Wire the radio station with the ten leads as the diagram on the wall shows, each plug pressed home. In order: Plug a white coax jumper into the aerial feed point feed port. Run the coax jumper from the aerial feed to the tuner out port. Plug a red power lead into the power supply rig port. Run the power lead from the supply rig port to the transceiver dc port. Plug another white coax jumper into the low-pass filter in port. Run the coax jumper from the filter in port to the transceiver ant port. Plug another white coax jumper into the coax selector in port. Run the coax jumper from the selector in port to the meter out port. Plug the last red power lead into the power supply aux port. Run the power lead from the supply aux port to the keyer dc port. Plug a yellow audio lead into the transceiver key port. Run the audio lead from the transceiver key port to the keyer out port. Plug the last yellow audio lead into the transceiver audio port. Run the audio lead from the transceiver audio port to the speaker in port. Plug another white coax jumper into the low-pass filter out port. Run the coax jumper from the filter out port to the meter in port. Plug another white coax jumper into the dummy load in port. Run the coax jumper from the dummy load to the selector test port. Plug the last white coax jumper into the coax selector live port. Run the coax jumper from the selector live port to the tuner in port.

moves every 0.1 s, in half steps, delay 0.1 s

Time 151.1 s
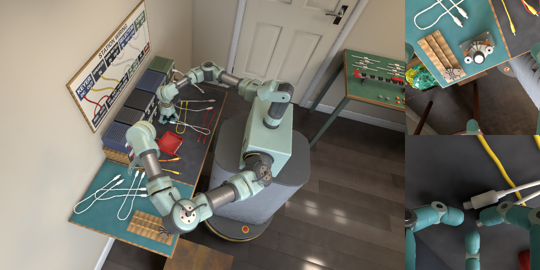C556 R467796473500600500524500403023t500480632i517509632m483510633e527730511 L462720357500600500525500597142t500582647i571459647m429459647e496683299

R494490474i500501501
R498468481501504502500
R505448491501508502500
R519432502500530500500
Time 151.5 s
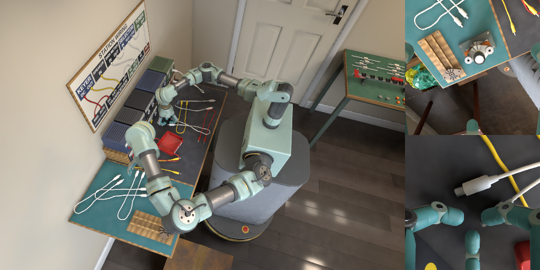C556 R467791470500600500521500402023t500480632i517510632m483510633e525727510 L462720357500600500525500597142t500582647i571459647m429459647e496683299

R535426508500554500500
R546422514500576500500
R554424516500586500500
R549434515499578498500
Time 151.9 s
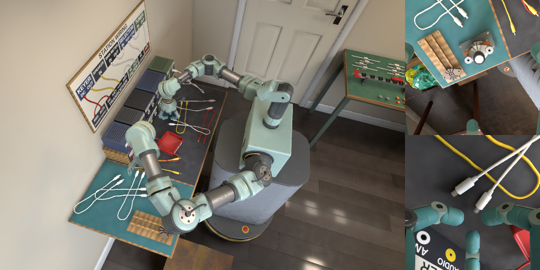C556 R474779473500600501479500402023t500480632i517510632m483510633e529716515 L462720357500600500525500597142t500582647i571459647m429459647e496683299

R541448512499564498500
R526468508499540498500
hold
hold
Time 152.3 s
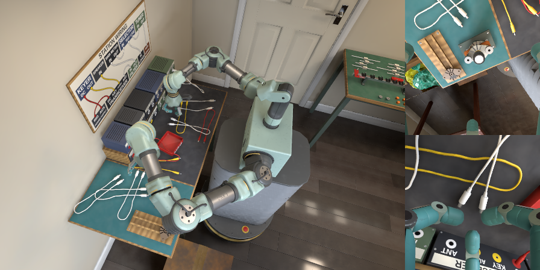C556 R478774474500600500457500410023t500480632i517510632m483510633e532709518 L462720357500600500525500597142t500582647i571459647m429459647e496683299

R502498499500500500500
hold
hold
R502508499
R503524501
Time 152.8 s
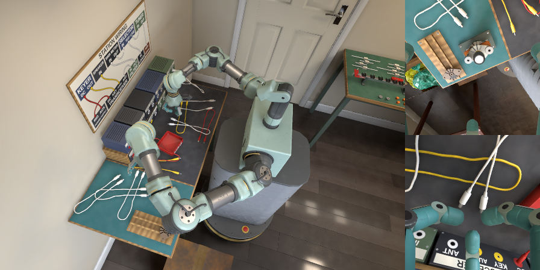C556 R478774474500600500457500410023t500480632i517510632m483510633e532709518 L462720357500600500525500597142t500582647i571459647m429459647e496683299

R503550501
R503570501
R502580499
R502580499501498502500
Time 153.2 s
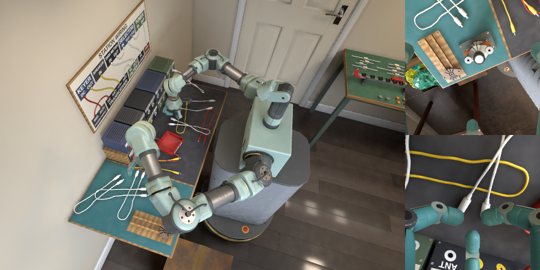C556 R478784474501600500457500410023t500480632i517510632m483510633e532716518 L462720357500600500525500597142t500582647i571459647m429459647e496683299

R502566499
R503552501
R503538501
R502530499
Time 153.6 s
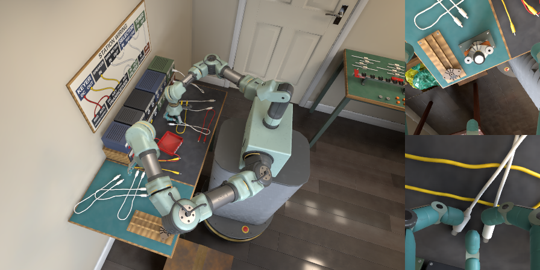C556 R478795474500600501458500409023t500480632i517510632m483510633e532723518 L462720357500600500525500597142t500582647i571459647m429459647e496683299

R502520499
R502514499
hold
hold
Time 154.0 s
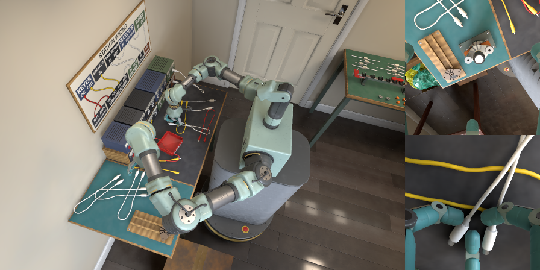C556 R478798474500600500458500409023t500480632i517509631m483510633e532725517 L462720357500600500525500597142t500582647i571459647m429459647e496683299

hold
R501502502500500500500t500504500i498499501m504498500
Rt500505500i497499501
Rm505497500
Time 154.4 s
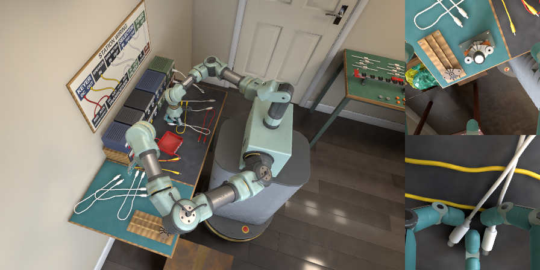C556 R478798473500600500458500409019t500483632i516509632m485509633e532725517 L462720357500600500525500597142t500582647i571459647m429459647e496683299

R502502504t500504500i501501501m505497500
Rt500501499i498499499m503498498
Rt500505497i492496496m508495494
Rt500509494i487493493m512492490
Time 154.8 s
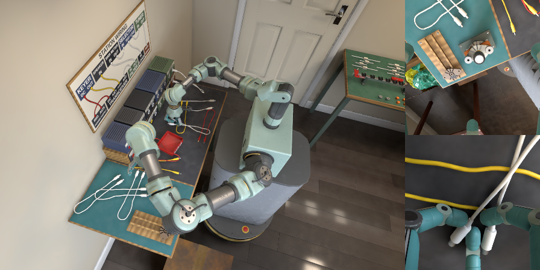C556 R478798473500600500458500409014t500485632i515508631m489508632e532725517 L462720357500600500525500597142t500582647i571459647m429459647e496683299

Ri487493492m512492490
Rt500509495i491495495
R503494501t500508495i494497497m507492494
R503486501
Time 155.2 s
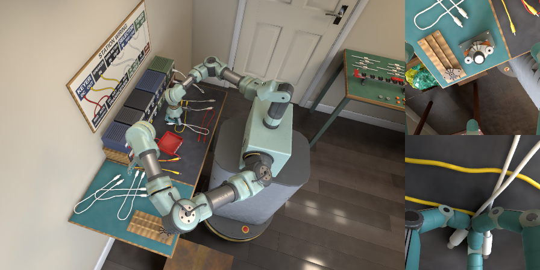C556 R478798474500600500458500409003t500488631i507504628m495507628e532725517 L462720357500600500525500597142t500582647i571459647m429459647e496683299

R503474501t500509495m507492495
R503464501t500506497i497498499m504494498
R502456499
R502456499t500507497i496498498m505493497
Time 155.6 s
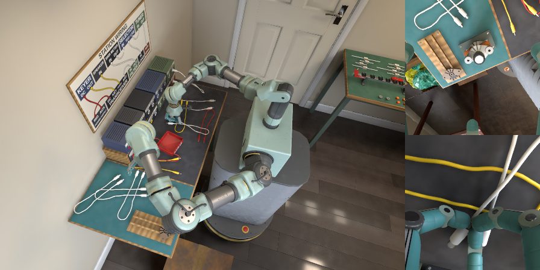C556 R478793474500600500458500409003t500488632i507504629m495507630e532722518 L462720357500600500525500597142t500582647i571459647m429459647e496683299

R502466499t500505498i499500500m502495499
Ri499499500
Rt500506497i498499499
hold
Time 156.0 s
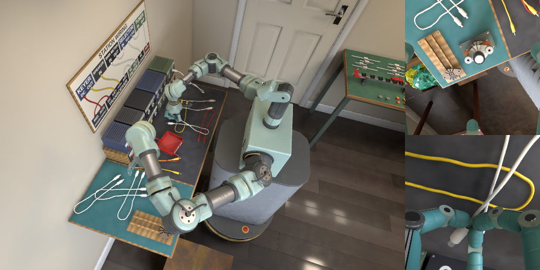C556 R478789474500600500458500409003t500488633i507505630m495507631e532719518 L462720357500600500525500597142t500582647i571459647m429459647e496683299

hold
R500484500t500508495i495497497m506493495
R500470500t500509494i494496495m507492493
R496448497500498504500
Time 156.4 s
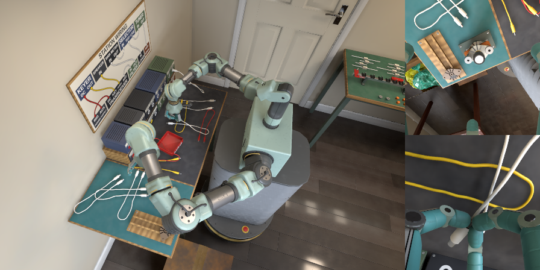C556 R478788474500600500458500409003t500489633i507504630m495507631e532718518 L462720357500600500525500597142t500582647i571459647m429459647e496683299

R496438495503494512500t500509494i494496495m508492494
R491448491510484526500t500510493i493496494m508491493
R488474488516476539500t500511493i491495493m509490492e510508511
R479506488519472544500t500513491i489494491m511489489
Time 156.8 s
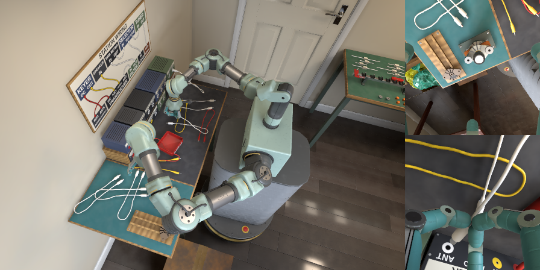C556 R475780472484599506467500406002t500489633i507504630m496507631e533714519 L462720357500600500525500597142t500582647i571459647m429459647e496683299

R468534493519474540500t500514490i488493490m512488488
R457554503513482527500i487493489
R451566510508490516500m513488488
R450564515t500515489i486492488m513488487
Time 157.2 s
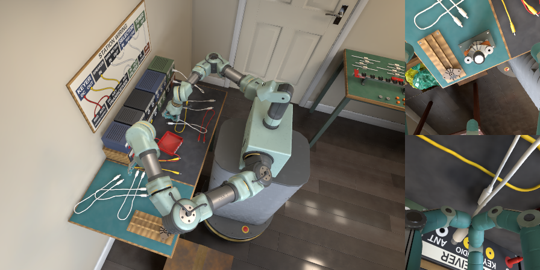C556 R469787473469594510476503403002t500489633i507504630m497507631e533724519 L462720357500600500525500597142t500582647i571459647m429459647e496684299

R452554516t500516488i484491487m515487485
R462534513t500517487i483491485m516486483
R476518509t500518486i482491484m516485483
R488512508t500519485i482490483m517485481
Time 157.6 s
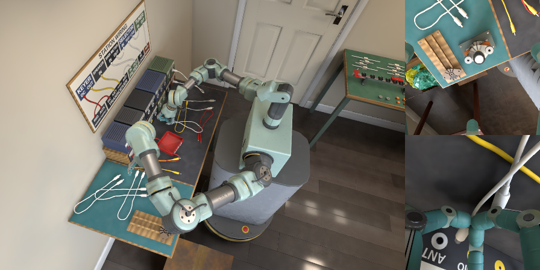C556 R461794475467594510477502403001t500490634i507503630m497507631e531729517 L462720357500600500525500597142t500582647i571459647m429459647e496684299

hold
hold
Ri482491483
hold
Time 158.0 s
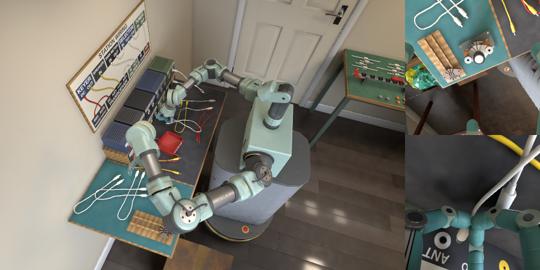C556 R460794476467594510477502403001t500490634i507503630m497507631e531729516 L462720357500600500525500597142t500582647i571459647m429459647e496684299

hold
hold
hold
hold
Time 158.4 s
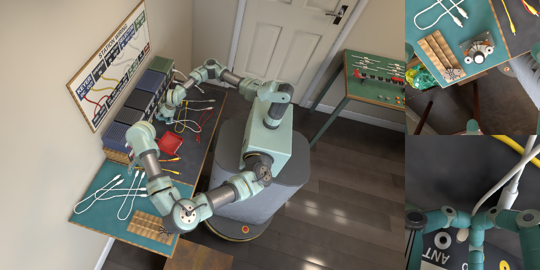C556 R460794476467594510477502403001t500490634i507503630m497507631e531729516 L462720357500600500525500597142t500582647i571459647m429459647e496684299

R505510497
hold
hold
hold
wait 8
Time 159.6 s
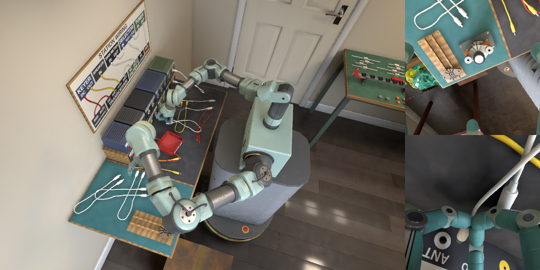C556 R460794476467594510477502403001t500490634i507503630m498507631e531729516 L462720357500600500525500597142t500582647i571459647m429459647e496684299

hold
hold
hold
hold
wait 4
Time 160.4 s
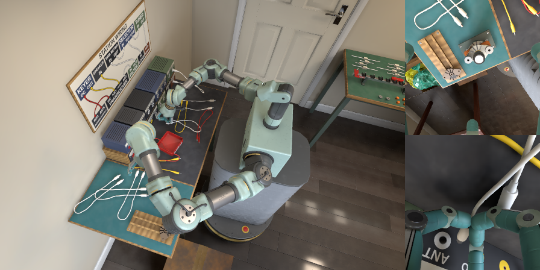C556 R460794476467594510477502403001t500490634i507503630m498507631e531729516 L462720357500600500525500597142t500582647i571459647m429459647e496684299

R505508502
R507506506
R507506510
R508502512i481490483
R510500511
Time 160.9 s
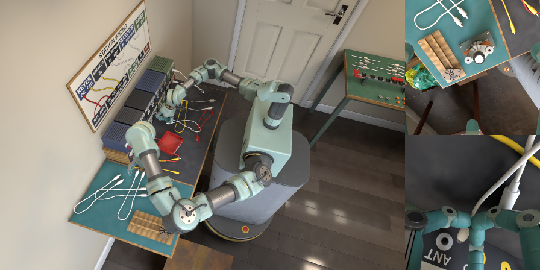C556 R460794477468594510477502403001t500490633i507503631m498507631e532729517 L462720357500600500525500597142t500582647i571459647m429459647e496684299

R508496512m517484481
R506494513i481490482
R504492514
R506492513m517484480
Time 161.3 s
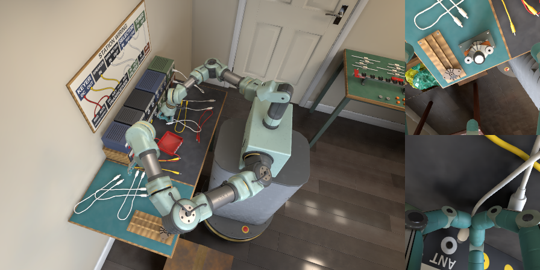C556 R461794479467594511477503403001t500490634i507503631m498507631e534729519 L462720357500600500525500597142t500582647i571459647m429459647e496684299

R503492512
R499496507
R495498504
R494502501
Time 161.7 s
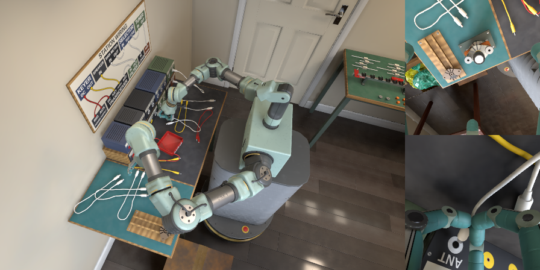C556 R461794481467594511477503403001t500490634i507503631m498507631e534729519 L462720357500600500525500597142t500582647i571459647m429459647e496684299

R491502500
R491502500
R491502500
R492500497
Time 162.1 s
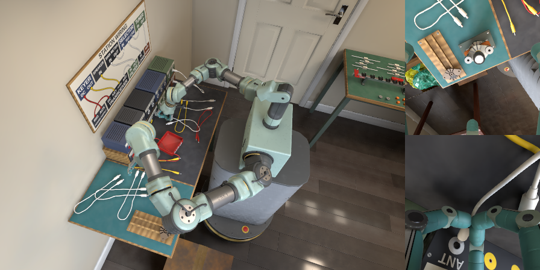C556 R459794481467594511476503403001t500490634i507503631m498507631e533729518 L462720357500600500525500597142t500582647i571459647m429459647e496684299

R494496496
R493492494t500519485
R493488494
R494486492
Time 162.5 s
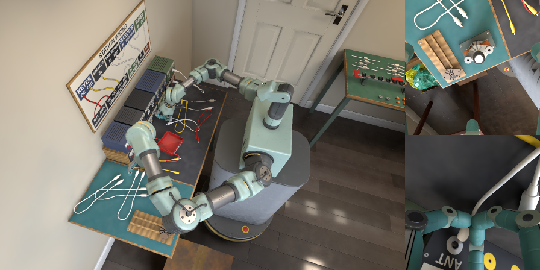C556 R459795480468594510477503403001t500490634i507503631m498507631e532729517 L462720357500600500525500597142t500582647i571459647m429459647e496684299

R495484494
R495486494
hold
hold
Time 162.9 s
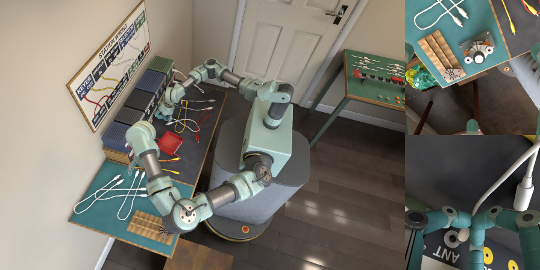C556 R458793478468594510477503403001t500490634i507503631m498507631e531728517 L462720357500600500525500597142t500582647i571459647m429459647e496684299

hold
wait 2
Rt500518486i482490484m516485482
R495494503502502504500t500515489i485492488m512487487
R495492503503502507500t500513490i487494490m510488489
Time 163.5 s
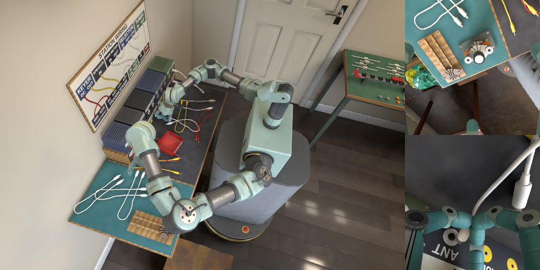C556 R458793478467594511477503403001t500490634i507503631m498507632e531728517 L462720357500600500525500597142t500582647i571459647m429459647e496684299

R492490506506502513500t500512492i489494492m509489491
R490488507507500519500t500511492i490495493m507489492
R488488508506500522500t500510493i491496494m506490493
R486488507506500522500
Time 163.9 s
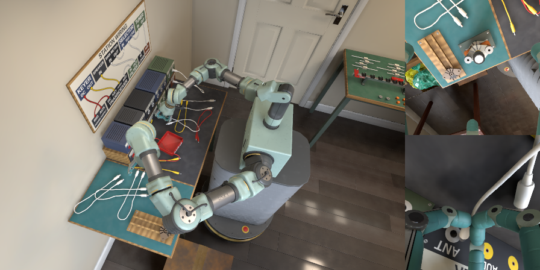C556 R458792479460590514476504403002t500490634i509503631m499507632e533729518 L462720357500600500525500597142t500582647i571459647m429459647e496684299

R482488509506502517500t500510493i491497495m504491494
R479488508t500509493
R500498500500500500500i491498496m503492495
Rm503492496
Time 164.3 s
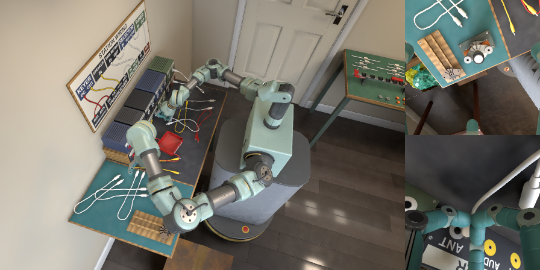C556 R458791479455588515476504403001t500490635i509500630m500507631e534730519 L462720357500600500525500597142t500582647i571459647m429459647e496684300

hold
hold
hold
hold
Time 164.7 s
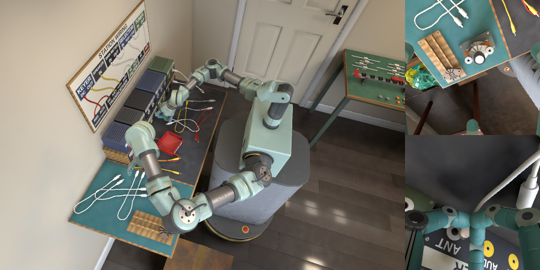C556 R458792479456588515476504403000t500491634i508500630m499507631e534730519 L462720357500600500525500597142t500582647i571459647m429459647e496684299

hold
Rt500508494m503492496
Rt500509494i491499496m504491495
R503496501t500514489i485496490m510488489
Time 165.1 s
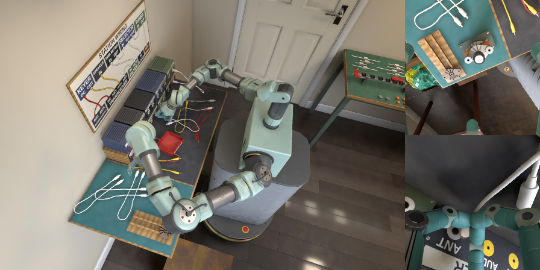C556 R458792479456588515476504403000t500491634i508500630m499507631e534730519 L462720357500600500525500597142t500582647i571459647m429459647e496684299

R508496498t500519484i480493483m516485481
R512498497i479493483
R517498494t500515488i480493485m515487483
R519498493497504499500t500516487i478492483m516485481
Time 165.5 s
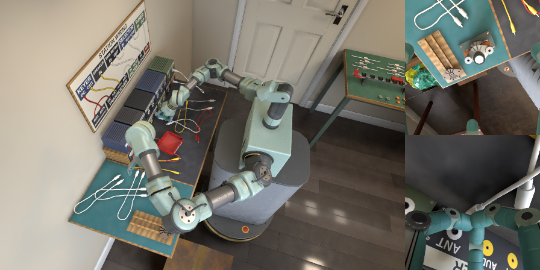C556 R459792478455588515476504403000t500494632i509500630m500505631e534730519 L462721357500600500525500597142t500582647i571459647m429459647e496684299

R521498492494508496500
R515500489487518491500i478492482
R507502488482526484500m517485480
R503502488481530483500
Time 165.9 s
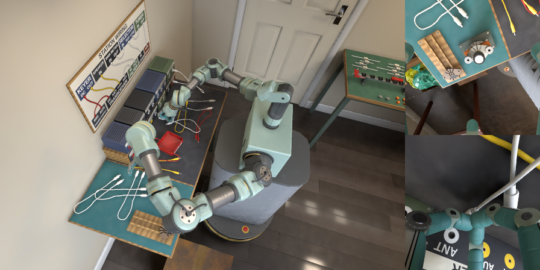C556 R461793476462592512466499406000t500494632i509500631m500505631e534729519 L462720357500600500525500597142t500582647i571459647m429459647e496684299

R502502490484526485500t500513489i482494486m513487484
R501500493490516489500t500509493i486496491m508490490
R503500496496508495500t500505496i492499496m503493495
Rt500501499i498502500m497496499
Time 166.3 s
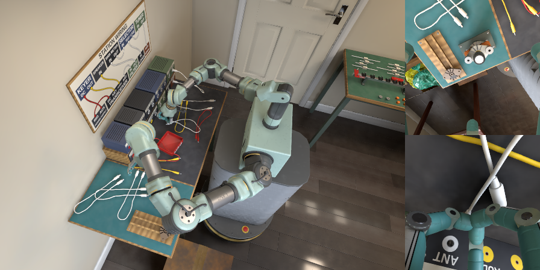C556 R462793475469594511456496410000t500493633i509500631m499505631e531728517 L462720357500600500525500597142t500582647i571459647m429459647e496684299

Rt500501499m497496499
Rt500501498i498502500
hold
R504494500t500501498i499501499m498497499
R508486498t500496499i503504501m493501501
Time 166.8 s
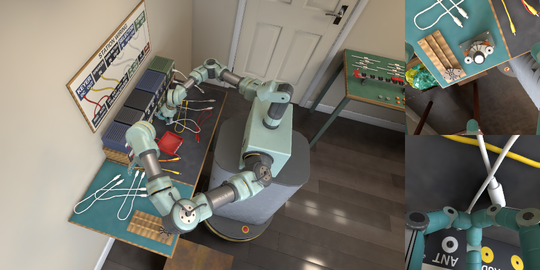C556 R462793475469594511456496410000t500491633i509501631m496504631e531728517 L462720357500600500525500597142t500582647i571459647m429459647e496684299

R516472497499500498500t500489500i509507501m487505501
R527454492498500496500t500488500i510508502m486506502
R537436489496500491500i507506501m490505501
R544420486492500479500m496503500
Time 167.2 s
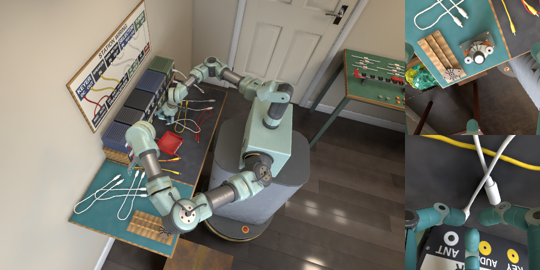C556 R465787474471595510456496410024t500480633i518509633m482509633e532724518 L462720357500600500525500597142t500582647i571459647m429459647e496684299

R547408487490500469500m499501500
R548402484488500459500
R542408487488500459500t500501500i499500500
R534426488489500468500m501500500
